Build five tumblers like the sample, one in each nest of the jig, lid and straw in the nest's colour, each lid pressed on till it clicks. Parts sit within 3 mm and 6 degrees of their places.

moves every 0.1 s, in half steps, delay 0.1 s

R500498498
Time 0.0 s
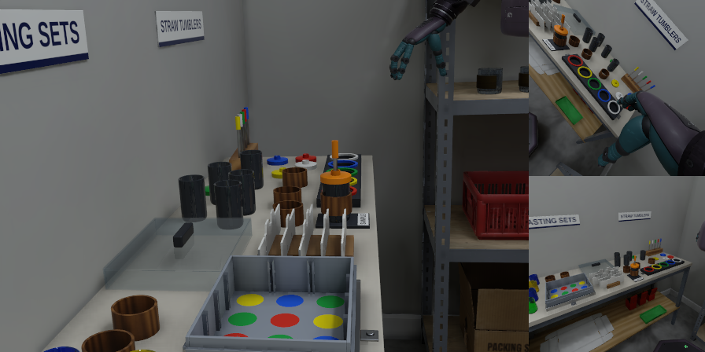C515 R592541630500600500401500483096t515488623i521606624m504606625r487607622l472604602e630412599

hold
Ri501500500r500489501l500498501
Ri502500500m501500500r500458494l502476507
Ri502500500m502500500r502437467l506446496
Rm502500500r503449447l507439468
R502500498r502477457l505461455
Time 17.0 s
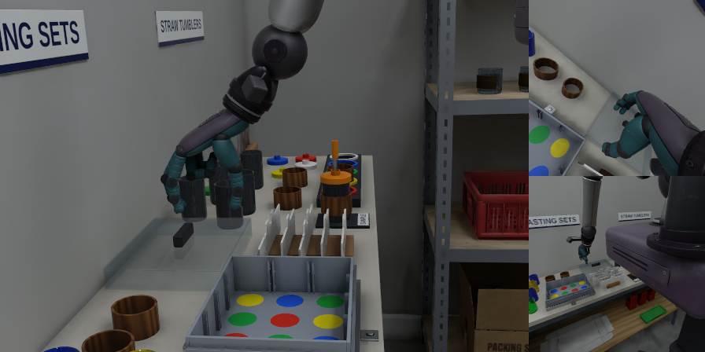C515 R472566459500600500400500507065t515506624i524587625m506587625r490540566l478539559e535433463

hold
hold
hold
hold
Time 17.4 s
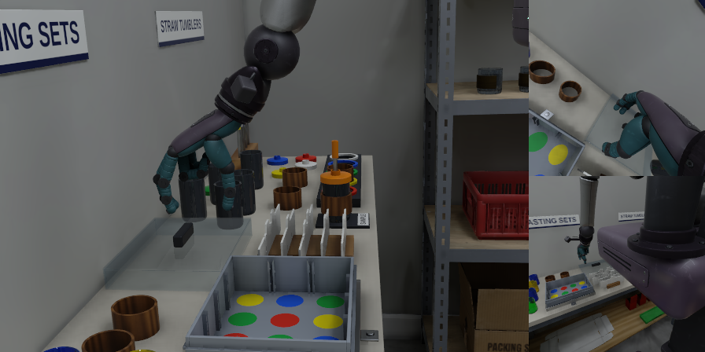C515 R471566459500600500400500509065t515506624i524587625m506587625r490540566l478539559e533433461

hold
hold
hold
hold
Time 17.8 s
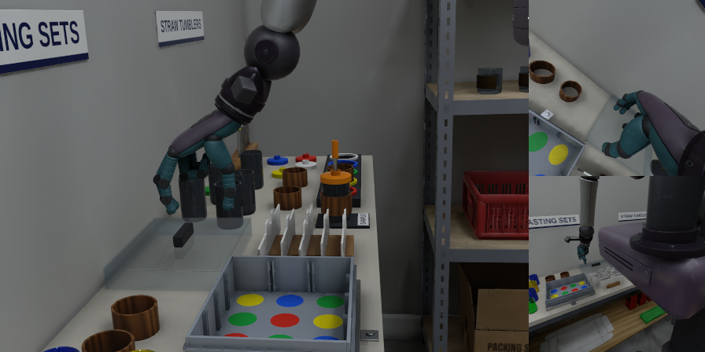C515 R471566459500600500400500509065t515506624i524587625m506587625r490540566l478539559e533433461

R491506482t500492500i500508500m500508500
R475514461
R454526431
R439534410i500502500
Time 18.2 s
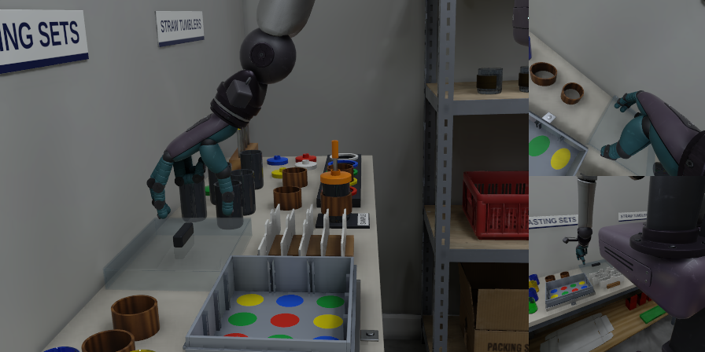C515 R468568455500600500400500509079t515500625i524594626m506594625r490540566l478539559e533435458

R428544395
R426548390
R434552397
R444552412
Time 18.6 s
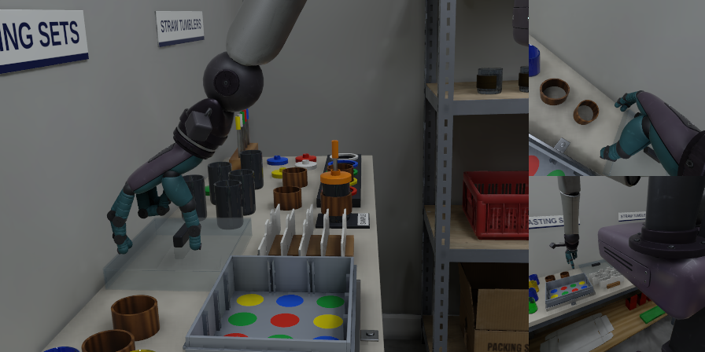C515 R457575439501600500400501509081t515498624i524595626m506595625r490540566l478539559e533447440

R463550438
R480542463
R493528483
hold
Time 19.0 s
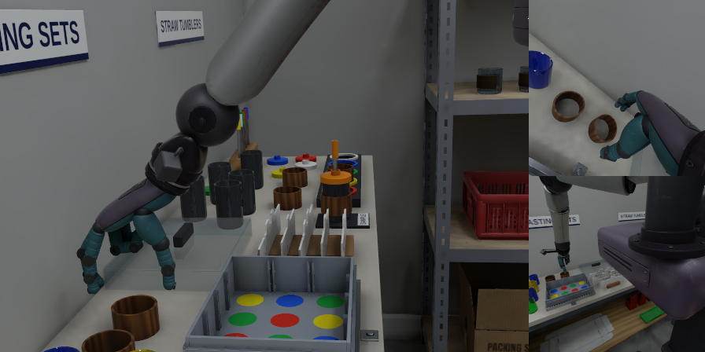C515 R450583429500600500400500509082t515498624i524595626m506595625r490540566l478539559e536463426

hold
hold
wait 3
R502508504t500505500i500496500m500495500
R504516503
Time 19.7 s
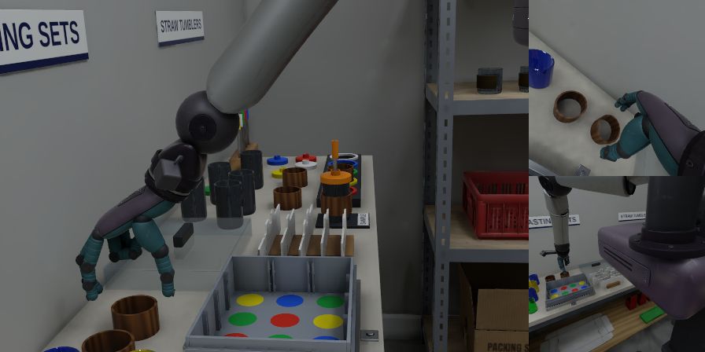C515 R450585429500600500400500509081t515498624i524595626m506595625r490540566l478539559e536466425

R504528503t500505500i500496500m500495500
R503532501t500504500i500496500m500495500
R503534501t500505500i500496500m500495500
R503528501i500496500m500495500
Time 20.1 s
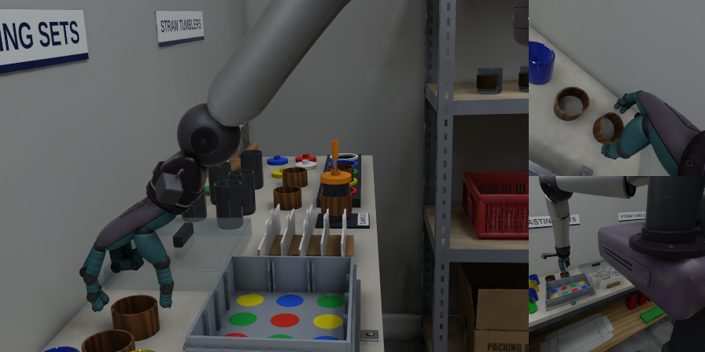C515 R450589429500600500400500509069t515505624i524589626m506588625r490540566l478539559e536469425

R503522501t500504500i500496500m500495500
R501512502t500504500i500495500m500495500
Rt500504500i500495500m500495500
R503502501t500504500i500495500m500495500
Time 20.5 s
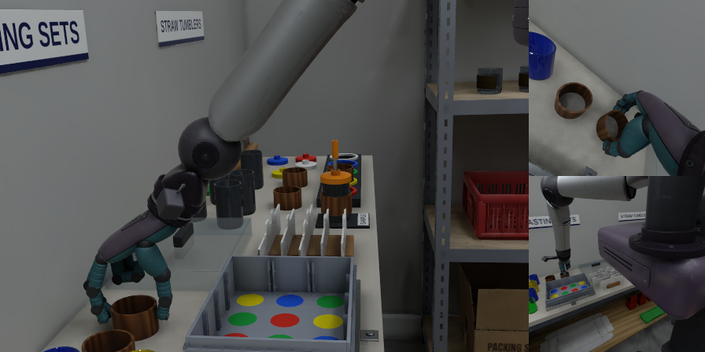C515 R450593429500600500400500509058t515510624i524584626m506582625r490540566l478539559e536474425

Rt500499500i500495500m501498500
Ri500495500m501500500
Rt500501500i500500499m500499500
Rt500508500i500499500m500497500r500500499l501500499
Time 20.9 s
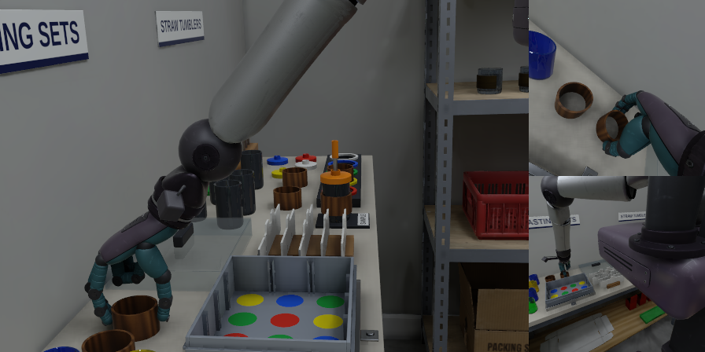C515 R450593429500600500400500509056t515508624i524579626m507580625r490540566l478539559e536474425

Rt501515499i500497500m500494499r500500497l501500497
Rt501516498i499494499m500493498
Ri499493499m500492498r500500497l501500497
Rt500515498i499491499m500490498r500500497l501500497
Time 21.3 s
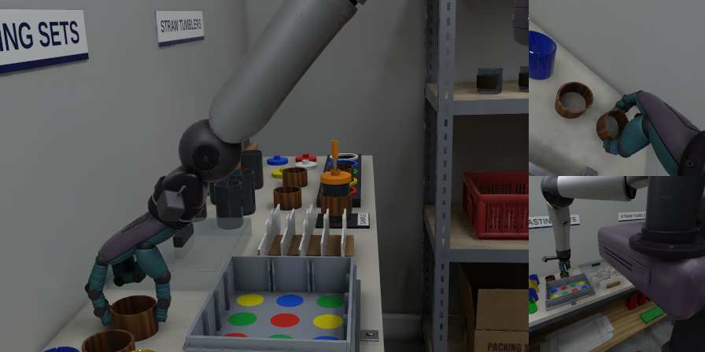C515 R450593429500600500400500509052t516512624i524580625m506579625r490540563l479539557e536474425

hold
Rr500500497l500500498
R502486504m499492498l500500498
R503464505500502500500i499493499r500501497
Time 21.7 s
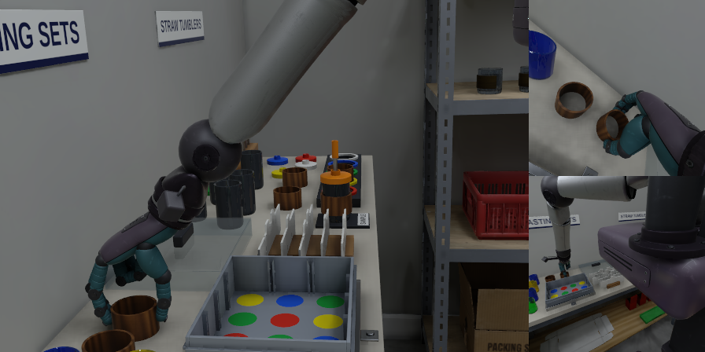C515 R450593429500600500400500509052t515511624i524579625m507578625r490540560l479539554e536474425

R508432511500504500500
R516400521500506500500m500492498l500501499
R524380537500506500500r499501498
R536376555502508499500
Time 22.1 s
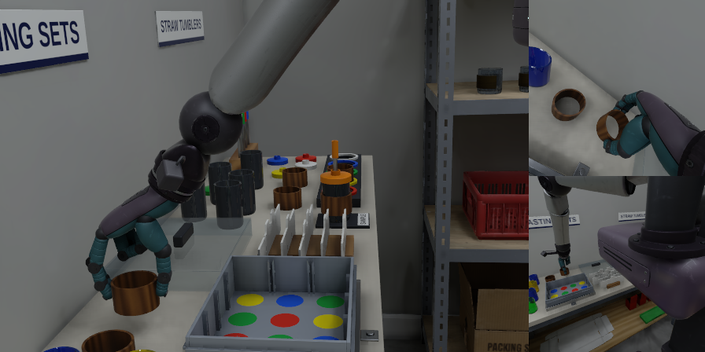C515 R451582430500600500401500511052t515511624i523579625m506578625r490541557l479540552e536465425

R549386576502510499500
R560400591503510496500r500502499l500501499
R565414601501510497500
R569426608503510496500
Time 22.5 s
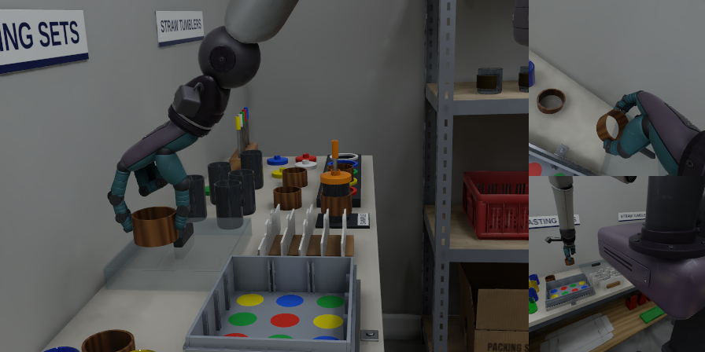C515 R459564442500600501401500517052t515511624i523579625m506578625r490543556l478541551e538444431

R572436614504512498500
R575446616504512498500
R577454620504512498500
R579462623503512496500
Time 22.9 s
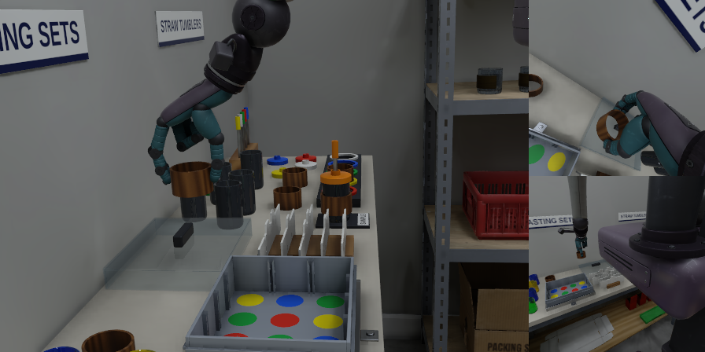C515 R470554460501600503403501523052t515511624i523579625m506578625r490543556l478541551e540428443

R579468623503512496500
R580472625504514498500
R579476623504514498500
R580480625504514498500
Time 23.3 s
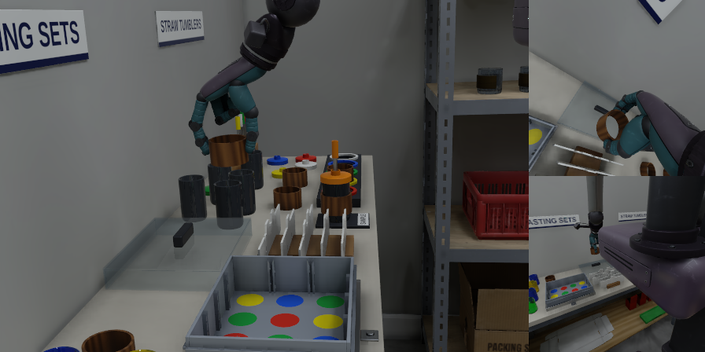C515 R482549480503600504405501530052t515511624i523579625m506578625r490543556l478541551e543418459

R580484625504514498500
R580488625504514498500
R580492625504514498500
R580496625504512498500
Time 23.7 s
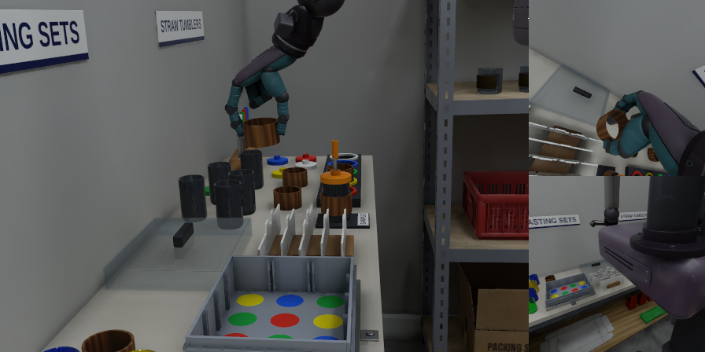C515 R495547500504600506407501537052t515511624i523579625m506578625r490543556l478541551e547413474

R581500627504512498500
R581504627504512498500
R580512625504514498500
R579520623504514498500e535516604
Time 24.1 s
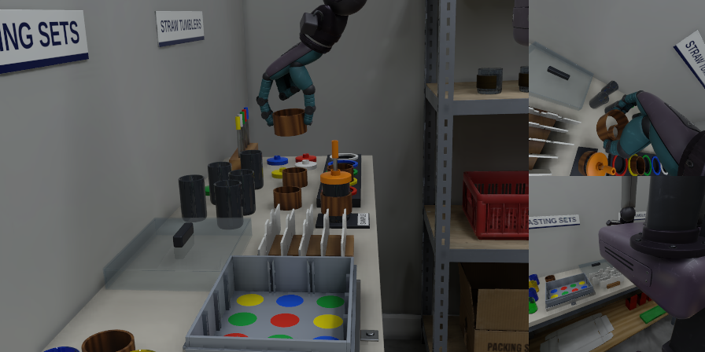C515 R507547521506600508410502543052t515511624i523579625m506578625r490543556l478541551e552411490

R577530620504512498500e534526607
R576540618504512500500e532536607
R574554614504510500500e523550603
R571570607504510500500e517566600
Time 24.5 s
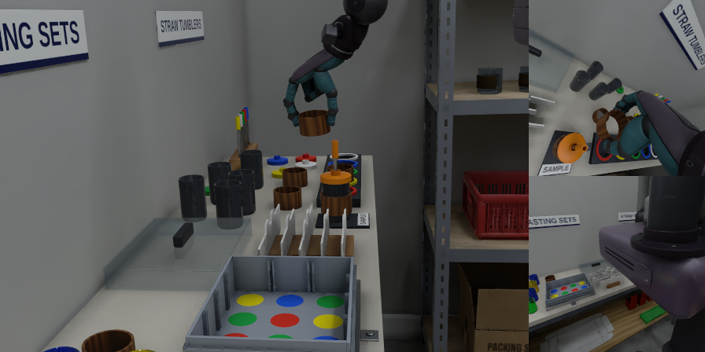C515 R520552540507599509413501550052t515511624i523579625m506578625r490543556l478541551e557414507

R561588594503510501500
R551606579503510501500
R541614560503510501500
R528614540503508501500
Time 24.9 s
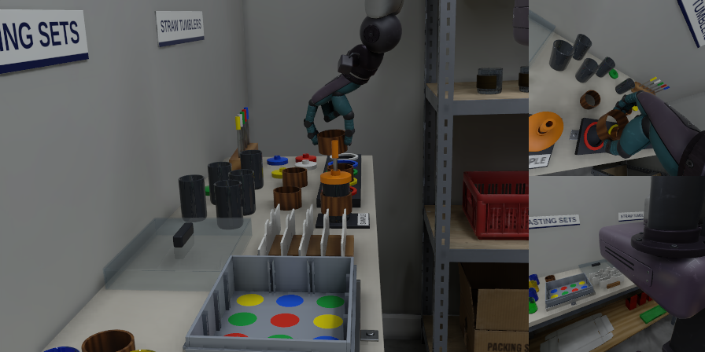C515 R529567556507599510416501554052t515511624i523579625m506578625r490543556l478541551e560426523

R518598522503506501500
R509576509
R506548503
R503524501502502499500
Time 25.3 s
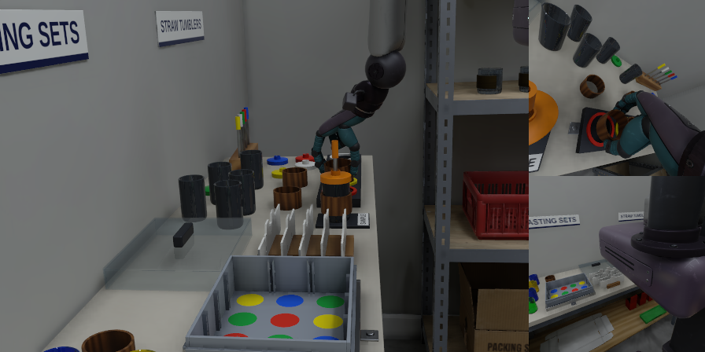C515 R532582560508599511418500557052t515511624i523579625m506578625r490543556l478541551e556442530

hold
hold
hold
hold
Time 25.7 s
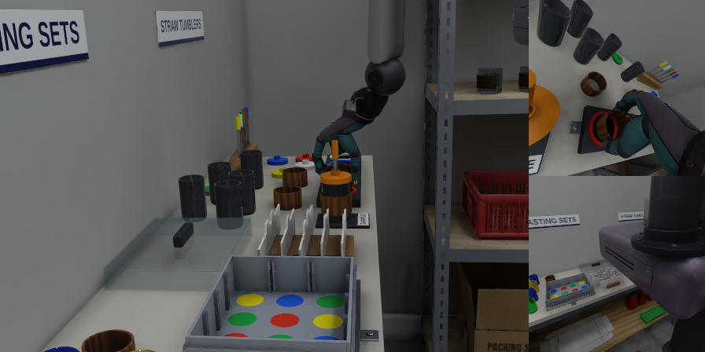C515 R532584560508599511418500558052t515511624i523579625m506578625r490543556l478541551e555445531

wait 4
R501500497
R500500496
hold
R501498497
hold
hold
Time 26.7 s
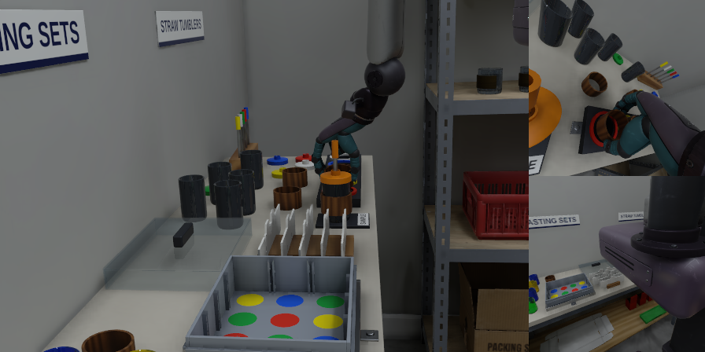C515 R532584559508599511418500558052t515511624i523579625m506578625r490543556l478541551e554446530

R501502497
R501508497t499516498l500501500
R498510496
R498510496
R497508495
